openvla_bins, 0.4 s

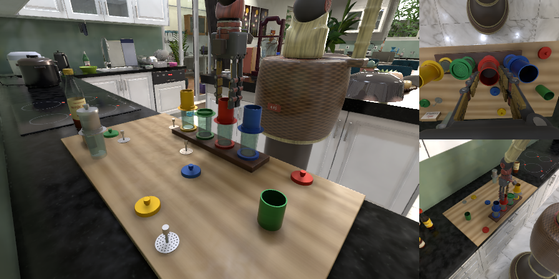R 51 -123 612, 0 90 44, 70 31 -65, 47. Camera 341, 1 -90 -43

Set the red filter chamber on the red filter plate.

128 131 130 128 128 128 74
